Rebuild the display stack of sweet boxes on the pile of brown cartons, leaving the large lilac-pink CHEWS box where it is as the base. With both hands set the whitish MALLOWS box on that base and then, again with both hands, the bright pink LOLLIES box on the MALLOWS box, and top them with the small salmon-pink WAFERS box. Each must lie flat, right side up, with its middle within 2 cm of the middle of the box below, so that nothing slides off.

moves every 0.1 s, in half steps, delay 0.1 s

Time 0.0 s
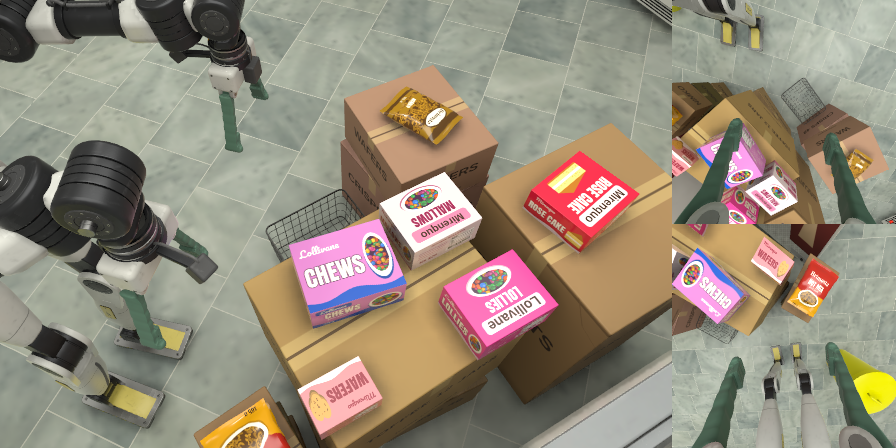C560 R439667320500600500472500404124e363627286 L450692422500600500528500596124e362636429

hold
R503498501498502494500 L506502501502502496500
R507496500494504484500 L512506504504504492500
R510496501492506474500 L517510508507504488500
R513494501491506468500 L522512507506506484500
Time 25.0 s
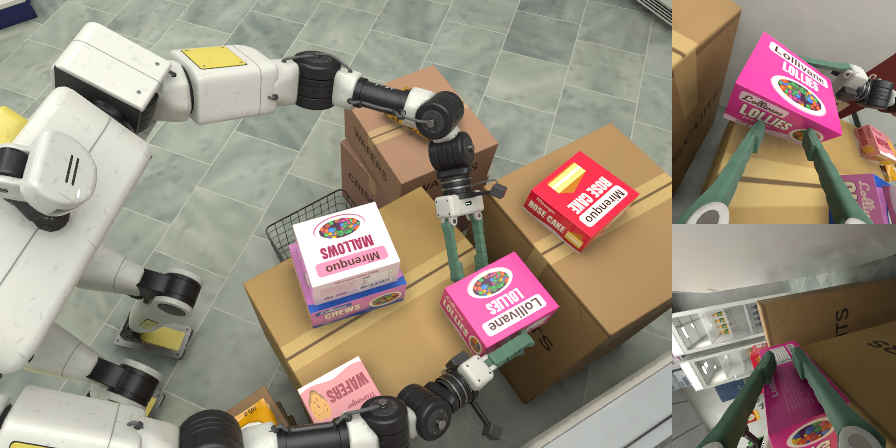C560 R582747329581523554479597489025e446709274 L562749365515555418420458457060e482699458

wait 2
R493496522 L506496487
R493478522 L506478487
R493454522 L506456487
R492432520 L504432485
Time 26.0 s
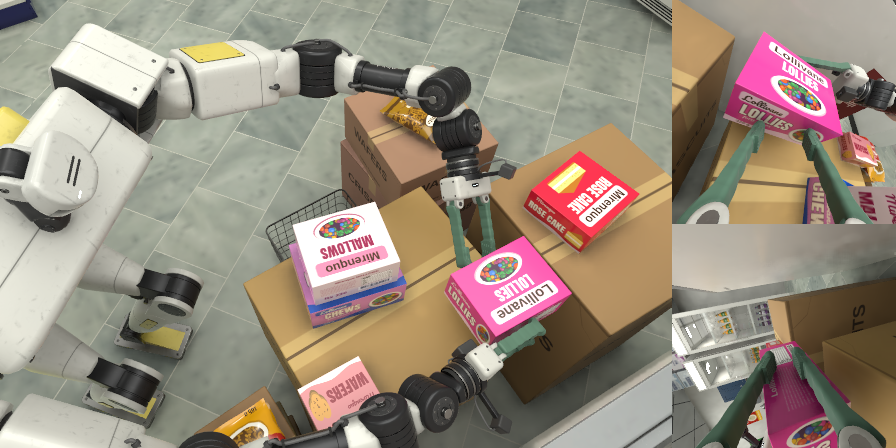C560 R582728329581524553479597489025e446707266 L562730365515556418421458457060e483692460

R490416521e508472487 L504418488
R493430522e507474493 L506432487
R493444522e508478497 L506446487
R491464523 L504466488
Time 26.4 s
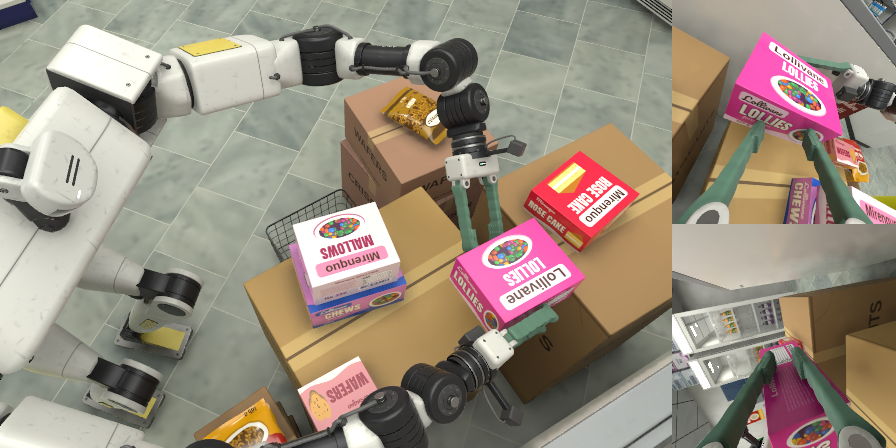C560 R582713329581524554479597489025e448702262 L562715365515556418420458457060e485685460

R490482521 L504484488
hold
hold
hold
R471480532502496499500 L484482498
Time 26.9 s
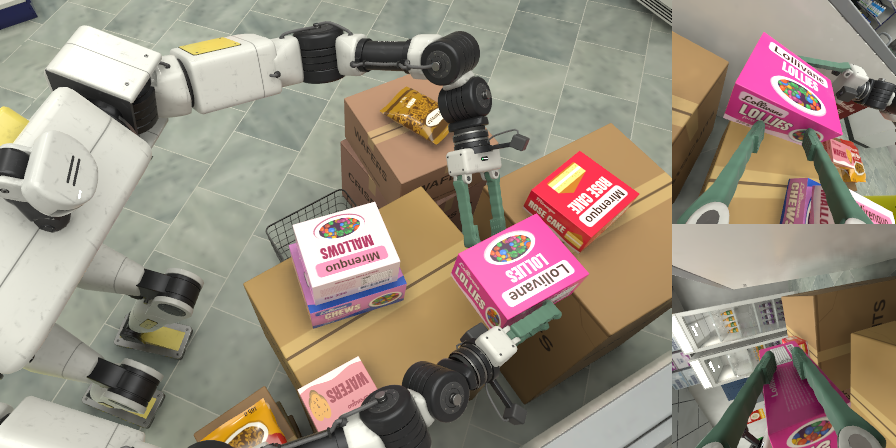C560 R582710329581524554479597489025e448700262 L562712365515555418420458457060e485683460

R450466541 L465468509498500501500
R430460547502498499500 L445464515499502498500
R419462547e477538470 L435466515499504498500
R409468547502498499500e474540469 L425472514498504501500
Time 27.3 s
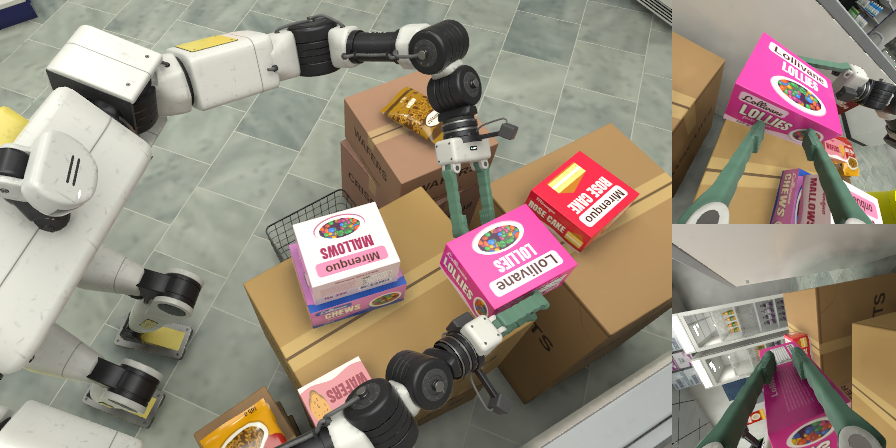C560 R574705333582524552478597489026e445705258 L555707369515555418420458457060e482683466

R403472546502498499500e473538475 L421474515498504501500
R399476546502500499500e472538480 L418478514498506501500
R397478545502500499500e474536486 L417480512498508501500
R396482543502500499500e472548502 L416484511498508501500
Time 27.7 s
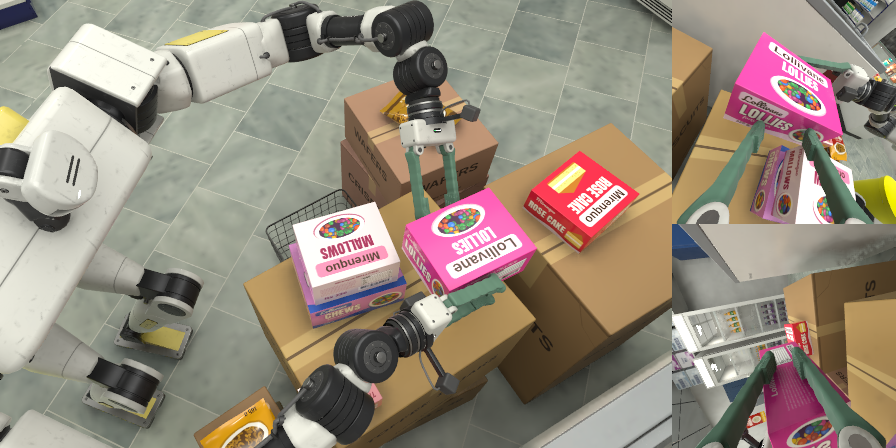C560 R556700338584524549478597490026e440713251 L537702374512556418419458460060e473684479

R396484543503500498500e471558517 L417486510497508499500
R396486543503500498500e468564531 L417490510497508499500
R398488542502500499500e468560538 L417492510498508501500
R395492541502500499500e465562545 L416496508498508501500
